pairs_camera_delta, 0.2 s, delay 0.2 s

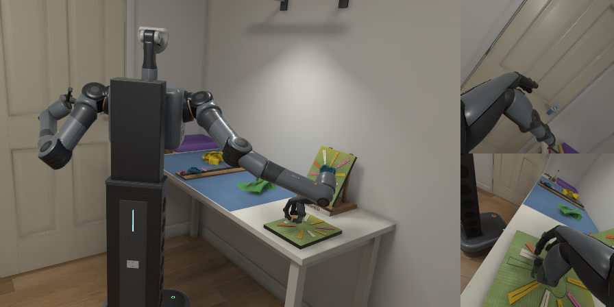R 245 268 1484, -22 96 17, -43 -25 86, 0, tips 17 36 108, 25 59 109, 6 45 64, -14 43 56. L -748 -258 1854, 41 -10 91, 88 28 -37, 96, tips 17 13 122, 29 -106 123, 6 -107 125, -18 -107 121. Camera 683, 8 -96 -27

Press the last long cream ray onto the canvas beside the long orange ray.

R: position x=-12 y=+17 z=-12 rotation rx=+0.0 ry=-1.7 rz=+0.4 grip=+1 thumb thumb_x=+1 thumb_y=+3 thumb_z=-1 index index_x=+0 index_y=-4 index_z=-1 middle middle_x=+0 middle_y=+0 middle_z=+2 ring ring_x=+0 ring_y=-1 ring_z=+2 | L: position x=+0 y=+0 z=+0
